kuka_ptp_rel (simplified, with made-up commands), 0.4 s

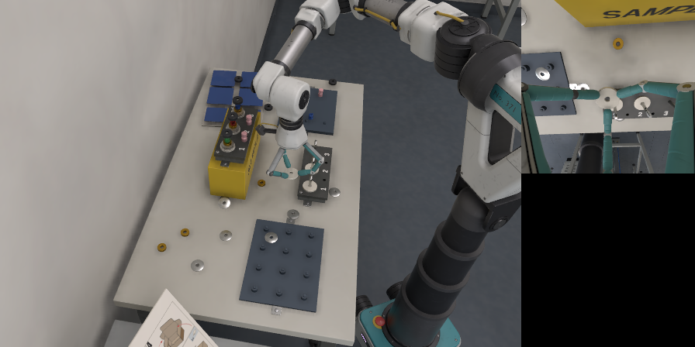R joints 75 81 -98 117 -99 72 10, 336 -336 73, -5 4 -100, -89 -45 3, 33, tips 0 -22 166, 20 11 167, -21 11 168. Torso joints 481. Base. Camera 743 461 1063, -25 -63 -74, -94 35 2

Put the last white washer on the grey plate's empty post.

PTP_REL {A1 -1.02, A2 16.27, A3 -1.33, A4 6.17, A5 -1.93, A6 -3.35, A7 -10.85}
GRIP(18.6)
SET_torso({t1 -1.9})
